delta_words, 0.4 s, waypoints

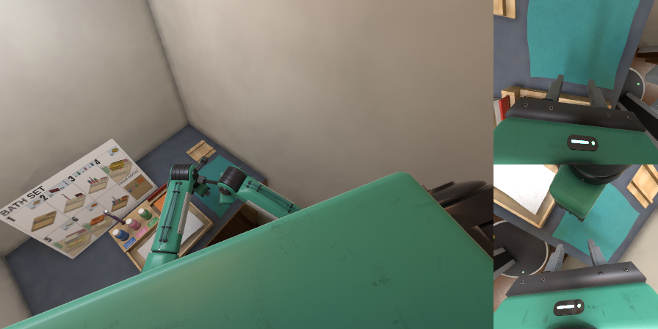R -101 736 338, -27 94 22, -4 -24 97, 48. L -195 794 385, 11 98 19, 76 4 -65, 48. Base. Head -21 57. Camera 889, 0 84 55, 100 0 0

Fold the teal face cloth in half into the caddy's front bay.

R right 1 down 46 away 94 tipaway 6 ccw 17 tipright 17 L left 1 down 9 away 7 tipnear 1 ccw 1 tipright 2 B500500500
